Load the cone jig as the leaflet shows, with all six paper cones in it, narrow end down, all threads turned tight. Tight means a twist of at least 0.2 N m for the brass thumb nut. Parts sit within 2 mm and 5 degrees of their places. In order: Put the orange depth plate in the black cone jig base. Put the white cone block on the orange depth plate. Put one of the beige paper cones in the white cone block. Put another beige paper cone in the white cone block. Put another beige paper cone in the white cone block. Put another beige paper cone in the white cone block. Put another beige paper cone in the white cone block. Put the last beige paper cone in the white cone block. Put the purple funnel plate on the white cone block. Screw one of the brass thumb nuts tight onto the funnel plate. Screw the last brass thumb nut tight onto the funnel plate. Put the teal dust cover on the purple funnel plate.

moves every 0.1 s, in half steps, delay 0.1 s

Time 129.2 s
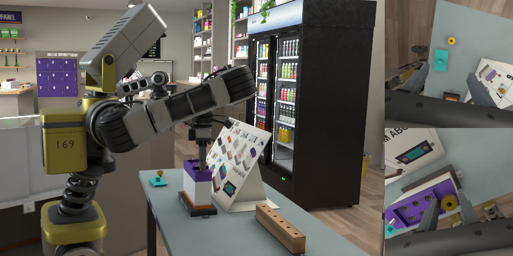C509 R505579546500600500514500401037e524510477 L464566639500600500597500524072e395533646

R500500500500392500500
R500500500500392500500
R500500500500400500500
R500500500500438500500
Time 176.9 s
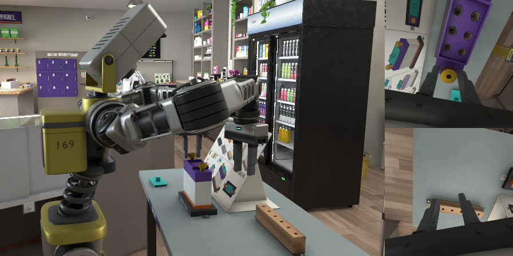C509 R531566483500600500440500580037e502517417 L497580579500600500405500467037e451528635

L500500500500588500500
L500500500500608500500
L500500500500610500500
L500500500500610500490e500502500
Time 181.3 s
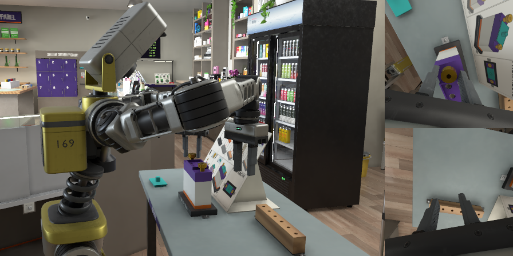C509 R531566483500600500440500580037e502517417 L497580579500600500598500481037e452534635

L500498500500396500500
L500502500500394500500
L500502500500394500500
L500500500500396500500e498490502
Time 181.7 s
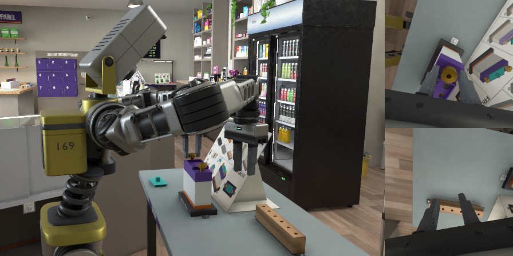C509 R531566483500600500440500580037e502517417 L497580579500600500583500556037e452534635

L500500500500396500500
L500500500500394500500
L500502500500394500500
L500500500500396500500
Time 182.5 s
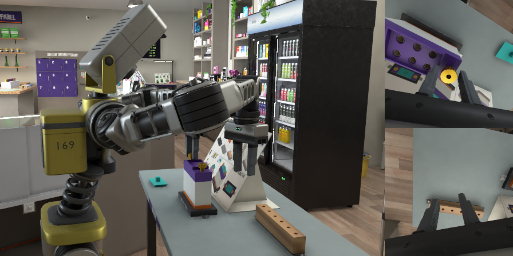C509 R531566483500600500440500580037e502517417 L497580580500600501444499583037e452531635

L500500500500484500482
L500500500500540500500
L500500500500584500500
L500500500500604500500e500500500
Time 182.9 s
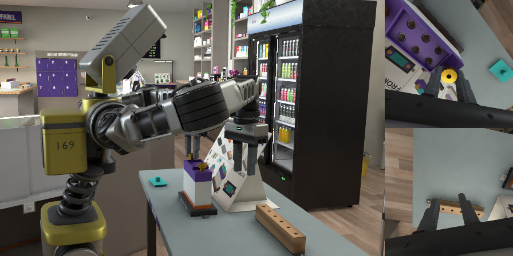C509 R531566483500600500440500580037e502517417 L497580579500600500433500574026e452531635

L500500500500608500500
L500500500500606500500
L498500500500606500490
L498500500500606500500
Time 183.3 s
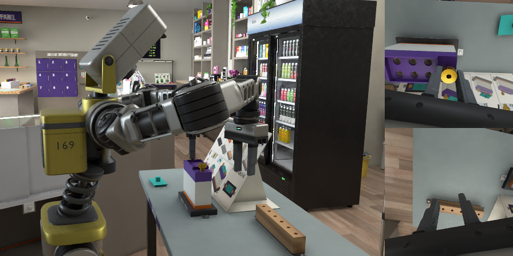C509 R531566483500600500440500580037e502517417 L497580579500600500504500600026e452532635

L500500500500606500500
L500500500500606500500e500500500
L500500500500606500500
L498500500500608500500
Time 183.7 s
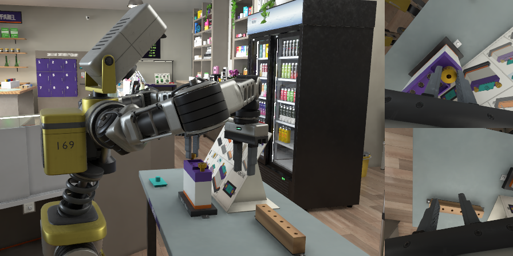C509 R531566483500600500440500580037e502517417 L497580579500600500574500567026e452533635

L498498500500608500500
L500498500500606500500
L500498500500606500500e502500498
L500498500500606500500
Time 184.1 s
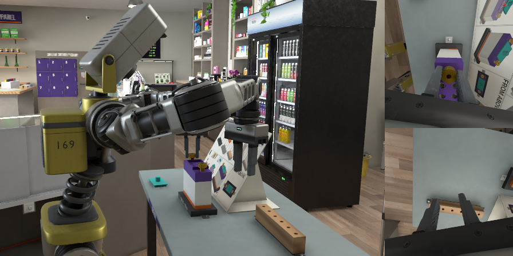C509 R531566483500600500440500580037e502517417 L497580579500600500600500494026e452535635

L500498500500600500500
L500498500500564500500
L498498500500526500500
hold
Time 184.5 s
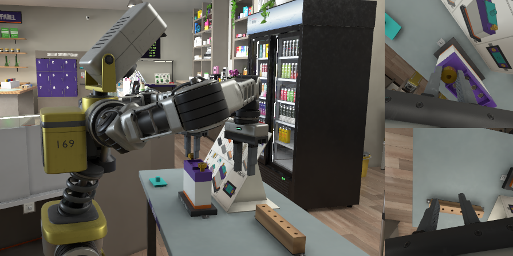C509 R531566483500600500440500580037e502516417 L497580580500600500577500436027e452535635

hold
L498500500500504500510
hold
hold
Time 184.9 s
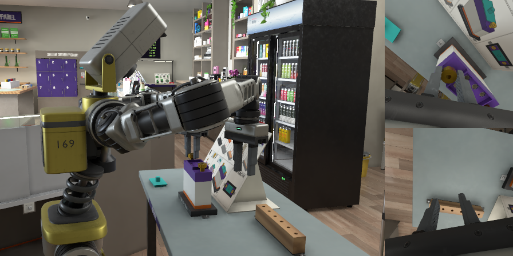C509 R531566483500600500440500580037e502516417 L497580580500600500575500434026e452535635

hold
L500494500
L500468502
L496446508
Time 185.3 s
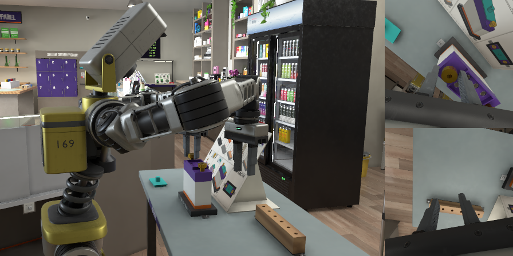C509 R531566483500600500440500580037e502516417 L497579579500600500574500433036e452535635

L472456532
L448484563e428490540
L437508581
L433522582
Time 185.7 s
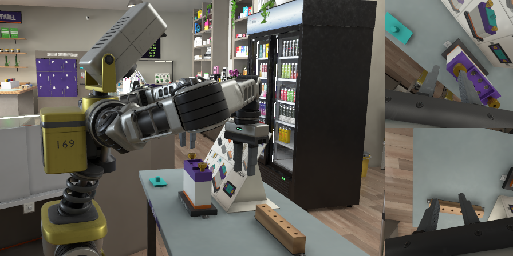C509 R531566483500600500440500580037e502516417 L491571587500600500574500433036e444532639

L433528580
L433528582
L433528582
L435530580
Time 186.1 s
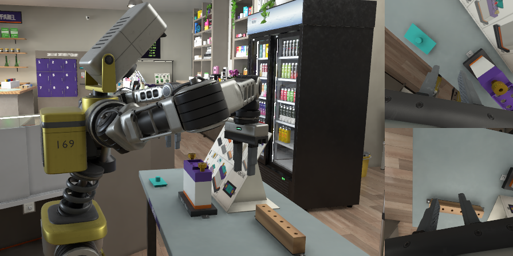C509 R531566483500600500440500580037e502516417 L477577604500600500574499433036e420536647

L442544573
L450564561
L468584540
L485594519
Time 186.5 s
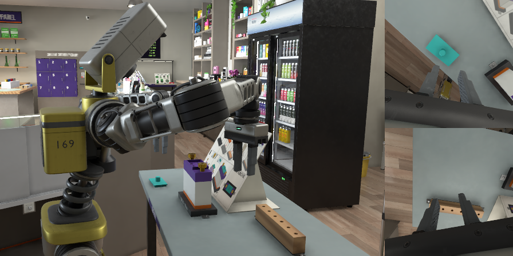C509 R531566483500600500440500580037e502516417 L464587620500600499574500433036e397538646

L496582506
L500560502
L500532500
hold
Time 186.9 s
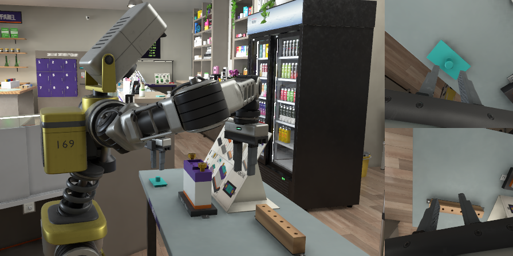C509 R531566483500600500440500580037e502516417 L462604623500600500574500433036e394540646

hold
hold
L500522500
L502546500
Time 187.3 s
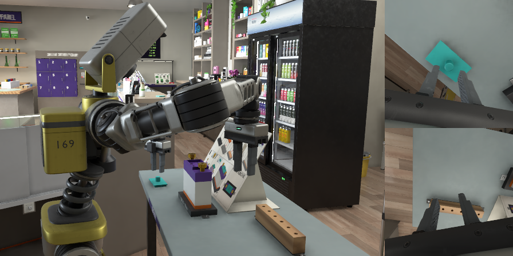C509 R531566483500600500440500580037e502516417 L462606623500600500574500433036e394540646

L500550500
L500538500
L500520498
hold
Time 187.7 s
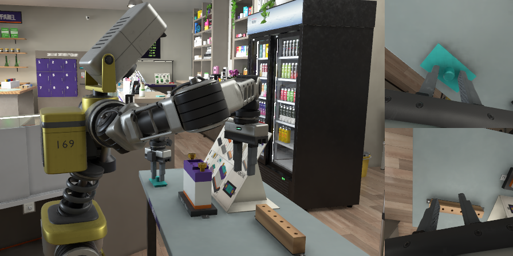C509 R531566483500600500440500580037e502516417 L462615622500600500574500433036e396543646

L500500500
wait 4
L500502500
hold
hold
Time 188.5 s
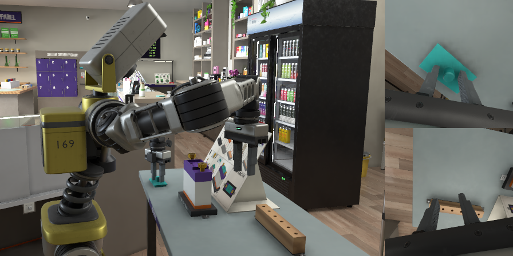C509 R531566483500600500440500580037e502516417 L462616622500600500574500433036e396543646

hold
L500500500500500500463
hold
hold
hold
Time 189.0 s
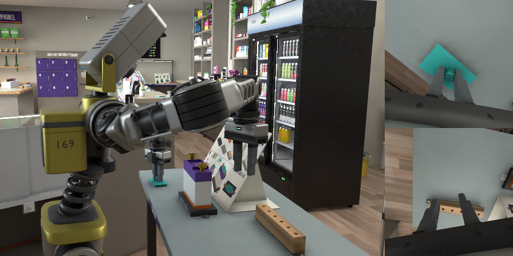C509 R531566483500600500440500580037e502516417 L462616622500600500574500433018e396543646

L500484500
L500458500
L500432500
L500414500
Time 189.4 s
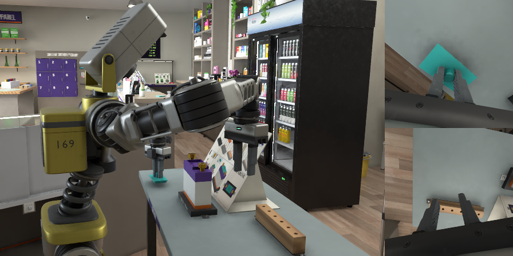C509 R531566483500600500440500580037e502516417 L462610622500600500574500433018e395542646

L502406498
L504404492
Re500502500 L513408479e528484506
L524414463e552484507
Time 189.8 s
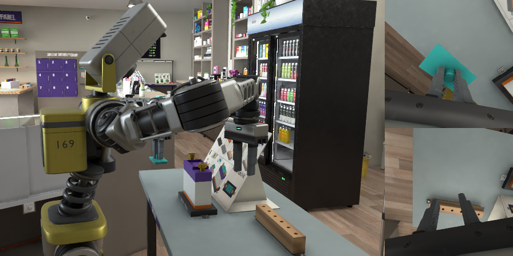C509 R531566483500600500440500580037e502516417 L463589621500600500574500433018e394539646

L537428446500502500500e576486508
L546446430500504500500e596488505
L553460421e608482498
L555466415500504500500
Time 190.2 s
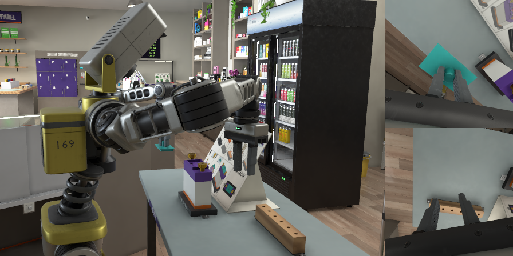C509 R531566483500600500440500580037e502516417 L471575609500600500573500432018e409536648

L555470413
L555472415498504500500
L557472415498504500500
L557472415498504500500e599470452
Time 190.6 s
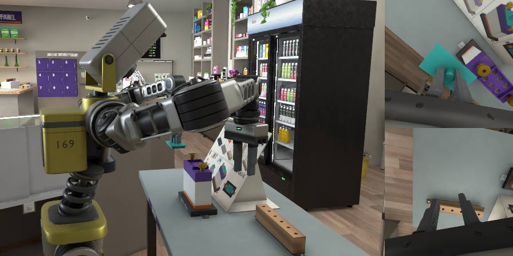C509 R531566483500600500440500580037e502516417 L483568590500600500571500430018e434531644

L555472413e585452447
L555474415500504498500e580452438
L553490419e574472438
L548522427498504500500
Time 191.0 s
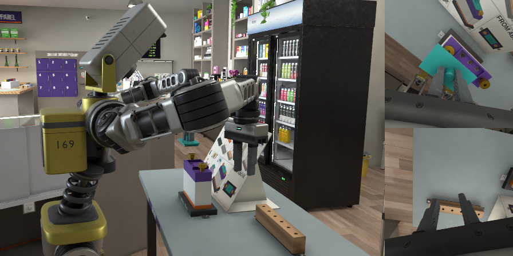C509 R531566483500600500440500580037e502516417 L495563572500600501569501428018e454523632

L535546448
L515556475
L504544494500500498500
L500522500
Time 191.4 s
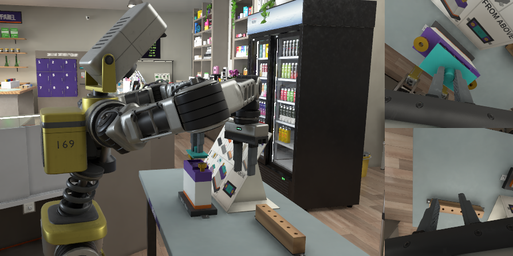C509 R531566483500600500440500580037e502516417 L501572562499600500568500427018e464525623

hold
hold
hold
L498512502
L498522502498500502500
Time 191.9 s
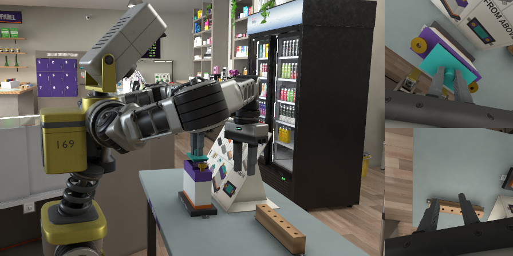C509 R531566483500600500440500580037e502516417 L501574562500600500568500427018e464527624

L498522500
L500516500
L500516500
L500514500
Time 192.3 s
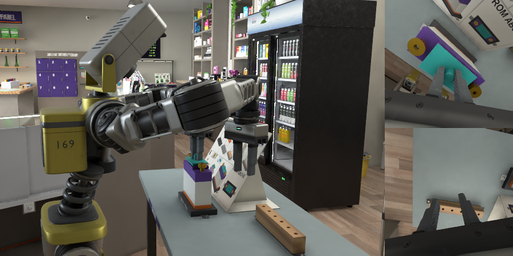C509 R531566483500600500440500580037e502516417 L501578562499600499568500427018e464530624

L498508500
hold
hold
L498504500500500500514
hold
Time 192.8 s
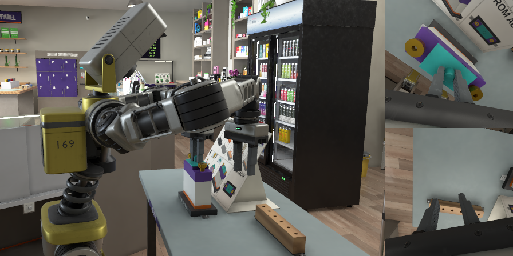C509 R531566483500600500440500580037e502516417 L501579562500600499568500427018e464530624

hold
hold
L500490502
L500466502
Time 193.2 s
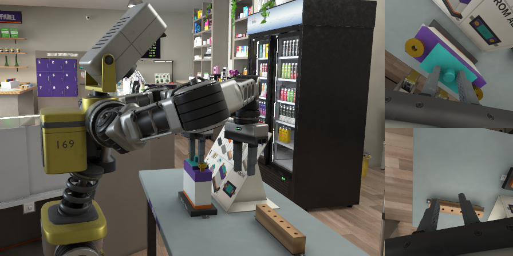C509 R531566483500600500440500580037e502516417 L501579562500600500568500427032e464530624

L498440504e494464500
L490426507
L475430523
L456448542
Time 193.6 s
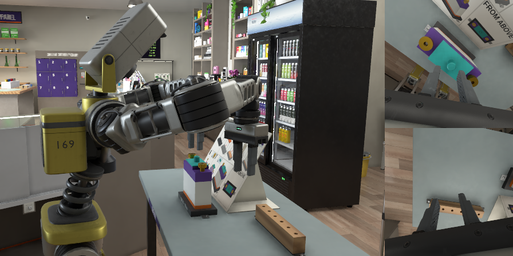C509 R531566483500600500440500580037e502517417 L499566564500600499568500427032e463524624

L439466555
L430478562
L430484562
L432488560e419500546
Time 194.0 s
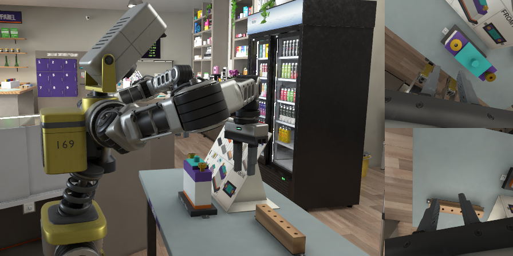C509 R531566483500600500440500580037e502517417 L486559576500600499568499427032e451522634

L443490551
L456494538
L475496525
L489498509
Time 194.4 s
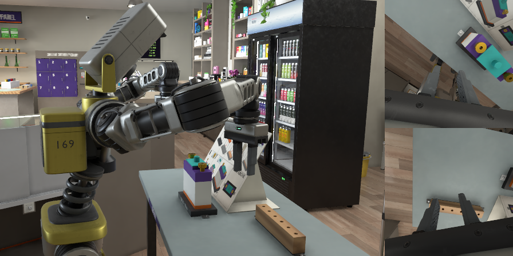C509 R531566483500600500440500580037e502516417 L475557586500600499568499427032e436523642

L498500502
hold
hold
hold
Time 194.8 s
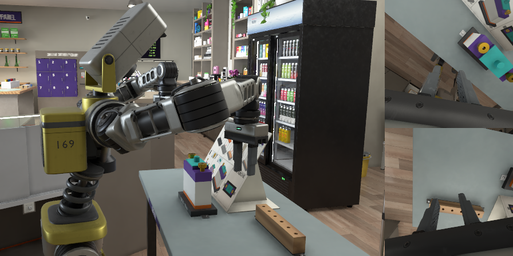C509 R531566483500600500440500580037e502516417 L474557586500600499568500427032e434523642

hold
hold
hold
hold
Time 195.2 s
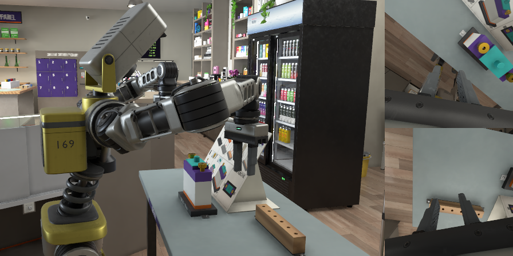C509 R531566483500600500440500580037e502516417 L474557586500600499568500427032e434523642

done
